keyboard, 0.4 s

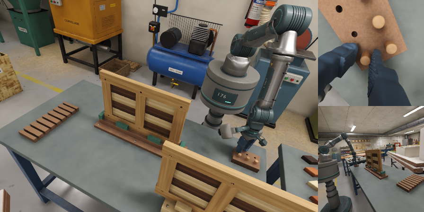R 497 729 598, 0 100 0, -94 0 -33, 23. Base. Camera 1535, 7 63 78, 99 -10 0

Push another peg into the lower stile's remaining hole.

> f1 x22
